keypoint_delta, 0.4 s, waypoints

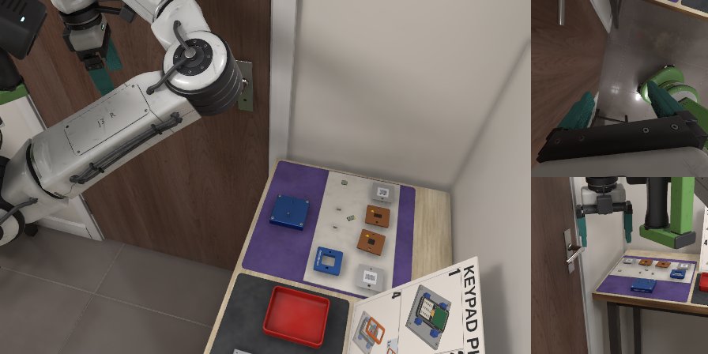R -311 493 706, 12 99 1, 15 -1 -99, 94. Base. Camera 829, 0 75 66, 100 0 0

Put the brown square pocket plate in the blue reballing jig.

R626554453543495474511495519 B500500500
